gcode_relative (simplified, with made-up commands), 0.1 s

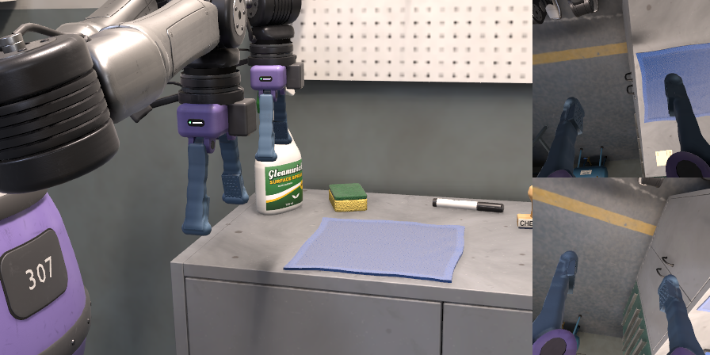R 373 50 220, 0 0 -100, 0 100 0, 100. L 332 383 216, 0 -1 -100, -11 99 -1, 100. Camera 709 -754 485, -31 91 -26, 95 32 -3

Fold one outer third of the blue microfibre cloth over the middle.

T2 G91 G1 X-0.8 Y5.0 Z-0.9 A-0.4 B-0.1 C3.5 S100.0
